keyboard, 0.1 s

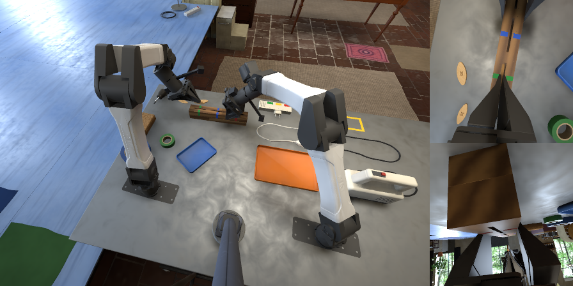R 61 594 542, -69 72 13, -17 1 -99, 40. L -71 536 570, 50 87 -4, -18 6 -98, 3. Camera 632, 0 84 55, 100 0 0

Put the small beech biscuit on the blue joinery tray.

R> x10 L> r2 s2 k1 x3
